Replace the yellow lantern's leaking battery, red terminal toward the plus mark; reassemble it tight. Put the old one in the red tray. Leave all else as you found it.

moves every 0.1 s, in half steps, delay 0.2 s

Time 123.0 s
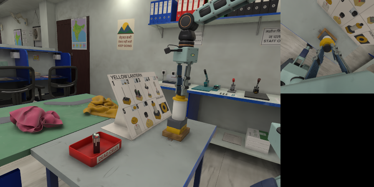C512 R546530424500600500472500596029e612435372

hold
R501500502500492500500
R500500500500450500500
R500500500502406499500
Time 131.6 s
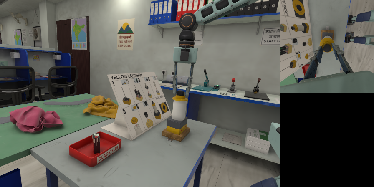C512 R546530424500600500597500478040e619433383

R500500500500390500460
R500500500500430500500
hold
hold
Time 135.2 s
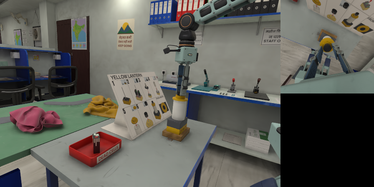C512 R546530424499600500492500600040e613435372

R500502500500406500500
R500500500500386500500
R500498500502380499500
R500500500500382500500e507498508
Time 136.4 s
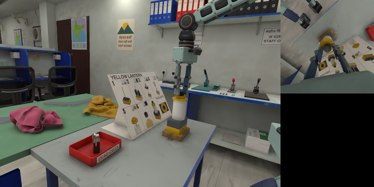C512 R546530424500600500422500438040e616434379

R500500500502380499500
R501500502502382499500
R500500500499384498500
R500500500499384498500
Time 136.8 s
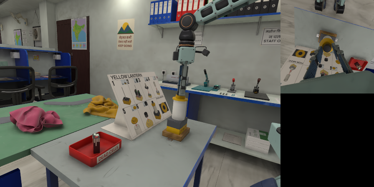C512 R546530424500600500501500400040e618433381

R500500500500384500500
R500500500500382500500
R500500500502382499500
R500500500502382499500e499500498
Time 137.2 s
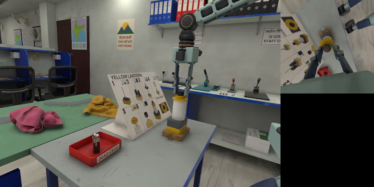C512 R546530424500600500578500438040e619433383

R500500500499382498500
R500500500499384498500
R501500502500390500460
R500498500500430500500
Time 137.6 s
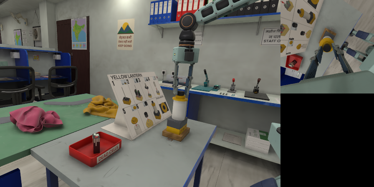C512 R546530424500600500597500522040e619433383

hold
hold
hold
hold
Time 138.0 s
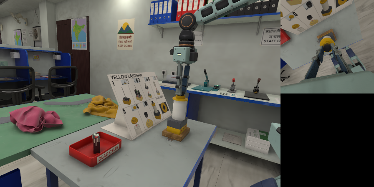C512 R546530424500600500572500569030e619433384

hold
hold
R500500500501550502500
R500500500501600502500
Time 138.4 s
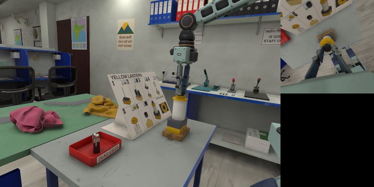C512 R546530424500600500573500569029e619433384

R500500500500616500500
R500500500498618501500
R500500500501616502500
R500500500501618502500
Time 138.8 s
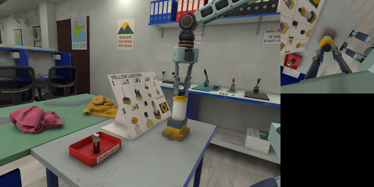C512 R546530424501600500600499505029e619433383

R500500500501620502500
R500500500501618502500
R500500500501618502500
R500500500501620502500e495500487
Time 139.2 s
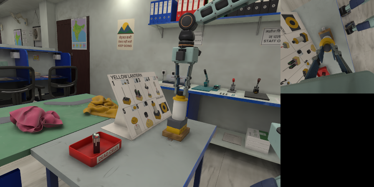C512 R546530424501600500567500425029e618433382

R500500500501620502500
R500500500501618502500
R500500500501616502500
R500500500500616500500
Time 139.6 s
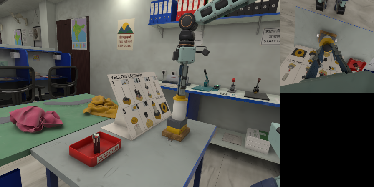C512 R546530424500600500482500402029e617433380

R500500500500616500500
R500500500500620500500
R499500498502620499500
R499500498500618500500e492504484
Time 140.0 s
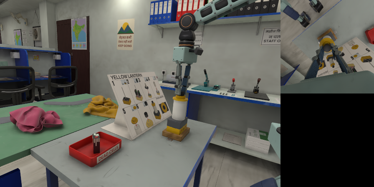C512 R546530424500600499412499452029e617433379

R500500500499618503500
R500500500500622500500
R500500500500624500500
R502500499500622500500
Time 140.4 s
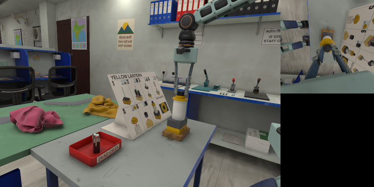C512 R546530424500600500407500537028e615434376

R502500499501622502500
R502500499501612502500e488504479
R500500500500572500500
hold
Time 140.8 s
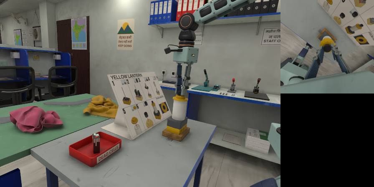C512 R546530424500600500471500596029e613435373

hold
R502500499500504500500
hold
R502500499500504500517
hold
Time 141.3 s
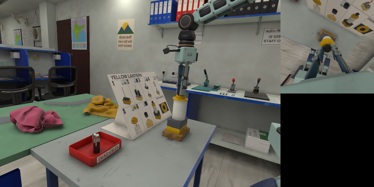C512 R546530424500600500490500600029e612435371

R500500500
hold
R500498500
R500484500
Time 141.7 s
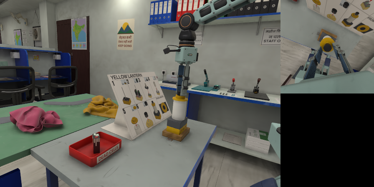C512 R546530424500600500492500600046e612435371

R501470502500500500503
R506466504
R517468504500500500510
R535458513
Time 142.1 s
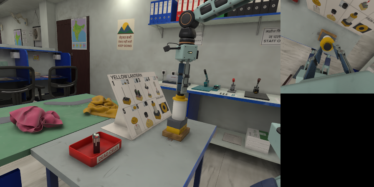C512 R546527424500600500492500600046e613435371

R554448518500500500532
R564444523
R566446522499500498529
R549460518
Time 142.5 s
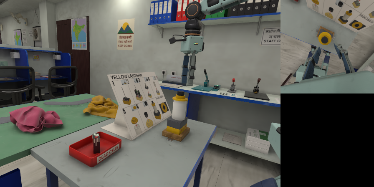C512 R553518427500600501492499600062e623432375

R531474510
R517488504
hold
R500500500
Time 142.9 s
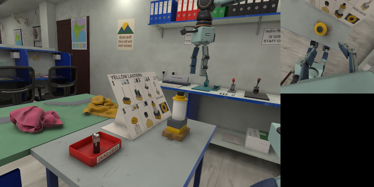C512 R564508431500600500492500600091e636430380

R498500501500500500500
hold
R500500500
hold
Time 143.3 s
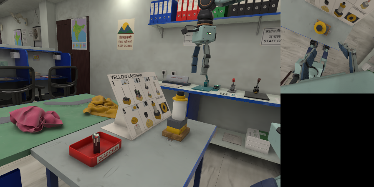C512 R565508431500600500492500600091e637430380

hold
hold
hold
hold
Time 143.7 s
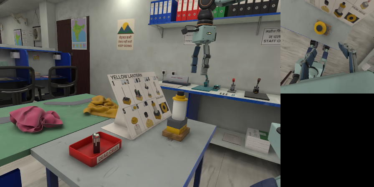C512 R565508431500600500492500600091e637430380

hold
hold
hold
hold
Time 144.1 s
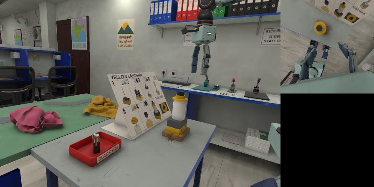C512 R565508431500600500492500600091e637430380

done
